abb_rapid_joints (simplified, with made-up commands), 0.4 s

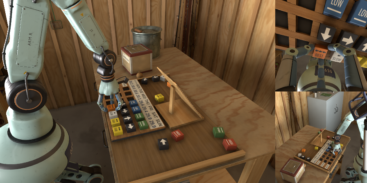R joints -18 6 141 -8 23 129, 256 93 51, 0 0 -100, -25 -97 0, 44, tips 0 -30 147, 26 15 147, -26 15 147. Torso joints 211. Base. Camera 200 -645 586, 21 82 -53, 96 -27 -4
MoveAbsJ [-18.2,5.9,141.4,-7.7,23.3,129.3], v10, fine, tool0;
g_MoveTo 43.8;
Set_thumb [0.0,-29.7,146.7];
Set_index [25.8,15.1,146.9];
Set_middle [-26.1,15.2,146.9];
Set_torso [210.7];
Set_base [0.0,0.0,0.0];

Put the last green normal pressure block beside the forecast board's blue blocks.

MoveAbsJ [-18.3,5.0,141.3,-7.5,24.3,129.1], v10, fine, tool0;
g_MoveTo 47.9;
Set_thumb [0.0,-31.5,146.7];
Set_index [27.4,16.2,146.9];
Set_middle [-27.5,16.2,146.9];
Set_base [-0.2,0.0,0.0];
